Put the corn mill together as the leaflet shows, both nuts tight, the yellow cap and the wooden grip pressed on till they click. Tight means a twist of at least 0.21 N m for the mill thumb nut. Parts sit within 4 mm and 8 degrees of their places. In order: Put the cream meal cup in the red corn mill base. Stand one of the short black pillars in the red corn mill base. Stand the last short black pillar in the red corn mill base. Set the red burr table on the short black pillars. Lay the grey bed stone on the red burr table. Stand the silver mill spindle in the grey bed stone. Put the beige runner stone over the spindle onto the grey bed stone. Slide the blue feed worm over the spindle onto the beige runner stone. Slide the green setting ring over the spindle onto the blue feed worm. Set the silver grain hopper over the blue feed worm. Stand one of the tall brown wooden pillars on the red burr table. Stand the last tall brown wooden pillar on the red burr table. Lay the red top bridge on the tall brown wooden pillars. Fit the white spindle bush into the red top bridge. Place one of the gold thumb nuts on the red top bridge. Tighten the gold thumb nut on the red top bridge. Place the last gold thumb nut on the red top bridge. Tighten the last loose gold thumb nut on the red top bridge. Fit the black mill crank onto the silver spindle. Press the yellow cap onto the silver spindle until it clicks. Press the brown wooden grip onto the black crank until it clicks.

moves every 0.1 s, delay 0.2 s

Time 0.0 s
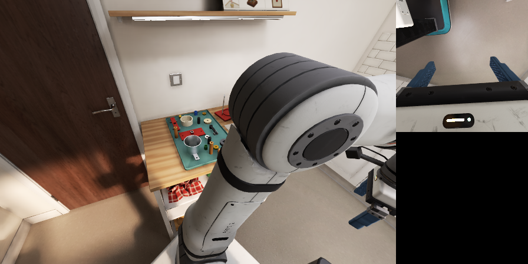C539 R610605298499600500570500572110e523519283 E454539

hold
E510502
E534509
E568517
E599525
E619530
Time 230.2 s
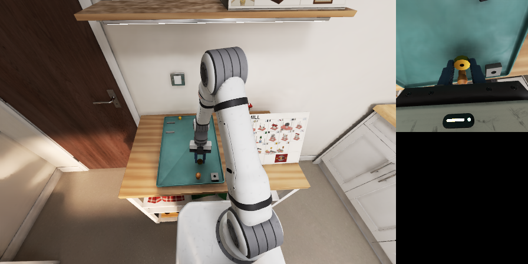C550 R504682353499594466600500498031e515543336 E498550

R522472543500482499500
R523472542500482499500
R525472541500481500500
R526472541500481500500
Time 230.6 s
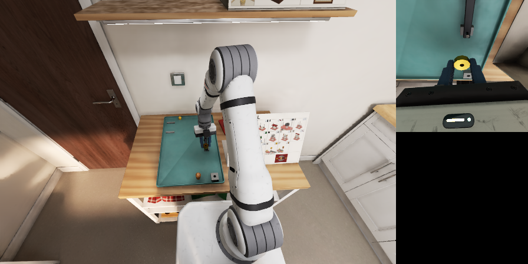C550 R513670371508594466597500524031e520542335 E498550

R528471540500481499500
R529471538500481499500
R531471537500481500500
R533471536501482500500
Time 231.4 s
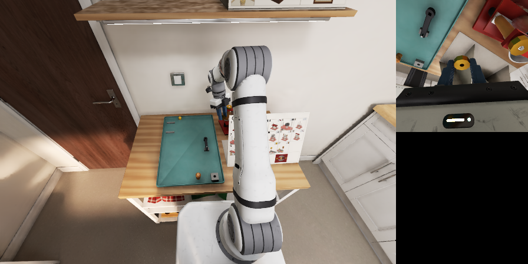C550 R538646404524594475570501571031e530543339 E498550

R539476530501481500500
R541479529501481500500
R542485528500481499500
R542491527500481499500
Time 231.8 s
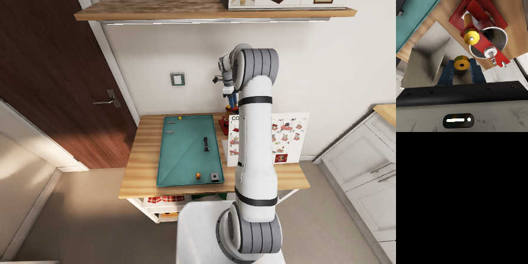C550 R554635418530594483548501588031e536545341 E498550

R539503524501483499500
R534513519501486500500
R522519512500491500500
R510519506500496500500
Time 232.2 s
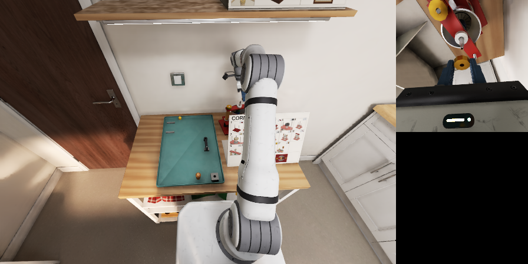C550 R571634428533594491524501597031e543550345 E498550

R502511502
hold
hold
R509500502
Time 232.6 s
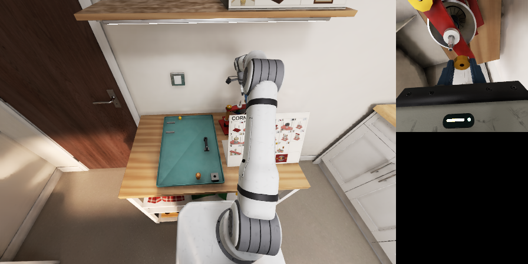C550 R575640431534594493518501598031e546554348 E498550

R518501505
R518502505
R510503503
R503502501
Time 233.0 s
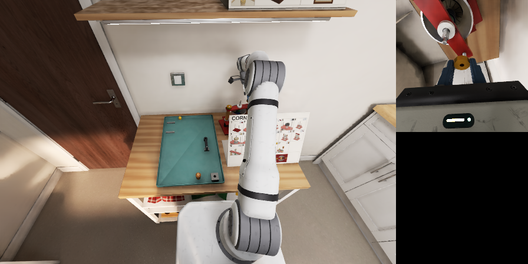C550 R580640432533594493518501598031e547556349 E498550

R500502500
R500503500
R500505500
R500506500
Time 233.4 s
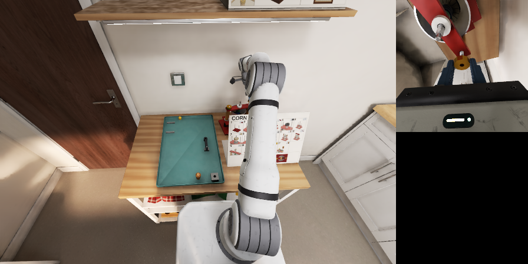C550 R581642433533594493518501598031e549557349 E498550

R500506500
R500504499
hold
hold
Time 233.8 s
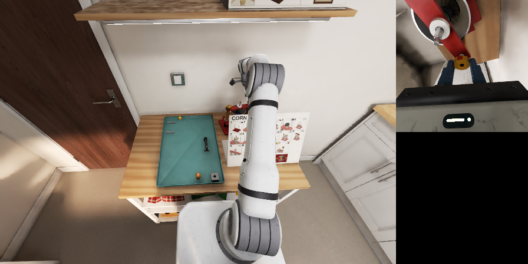C550 R581644433533594493518501598031e549558350 E498550

R500502500
R500505500500499500515
R500505500500499500513
hold
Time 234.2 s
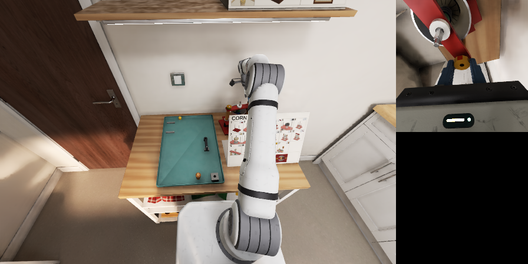C550 R581645433533594493518501598031e549559350 E498550

hold
hold
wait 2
R500500500501496502500
R500500500501492505500
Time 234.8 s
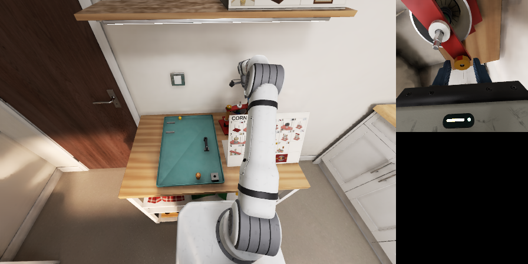C550 R581646433533594493517501598044e549559350 E498550

R500499500501488507500
R499500500500485508500
R499500500500484509500
R499500500500483510500
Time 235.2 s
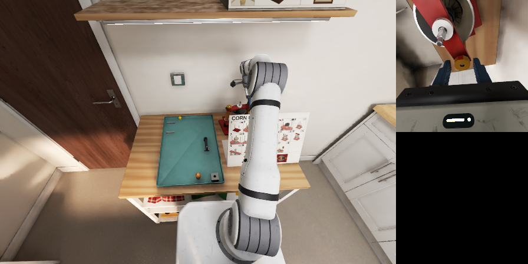C550 R581646433528596497507501600044e550557349 E498550

R499500500499483511500
R500501500498483510500
R500501500498484509500
R499501500498486508500
